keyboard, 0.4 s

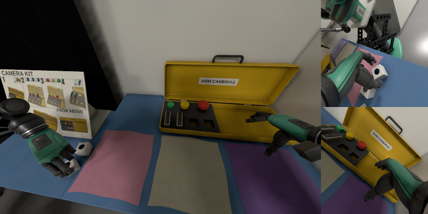R 331 339 204, -2 98 21, -2 -21 98, 96, tips 15 -12 123, 21 106 124, 4 106 125, -13 107 122, -28 104 102. L -355 396 138, 0 100 -1, -76 1 65, 61, tips 15 -9 125, 24 -85 126, 6 -85 126, -10 -40 66, -22 -39 59. Base. Head 8 30. Camera 1207, -2 69 73, 100 3 0

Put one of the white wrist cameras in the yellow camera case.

L> f11 w1 x1
